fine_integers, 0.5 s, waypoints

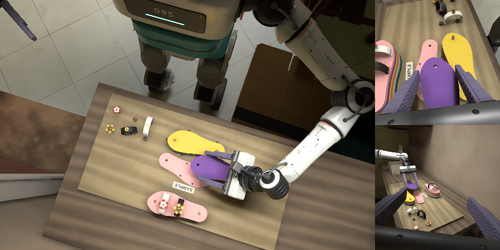R 327 -372 338, 52 84 -18, 84 -54 -10, 128. L 451 208 105, -1 -67 -74, -100 1 0, 74. Base. Camera 491 167 1072, -15 -5 -99, -29 96 -1
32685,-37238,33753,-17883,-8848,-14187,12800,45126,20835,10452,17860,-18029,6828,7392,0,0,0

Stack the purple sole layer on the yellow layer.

32690,-37248,33723,-17881,-8847,-14187,12800,45730,15599,10090,17852,-18006,6870,6451,3,-3,-1
